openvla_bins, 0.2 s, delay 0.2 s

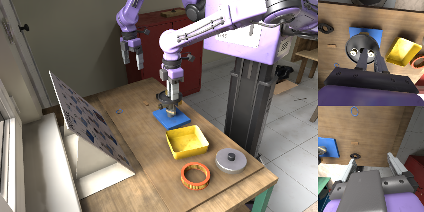R -121 -200 1068, 6 83 55, -70 -36 62, 94. L 56 -45 897, 6 84 55, 38 49 -78, 23. Base. Camera 606, -6 -83 -55

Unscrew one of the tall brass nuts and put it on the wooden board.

128 128 128 128 128 128 255 128 128 128 127 119 122 0 128 128 128
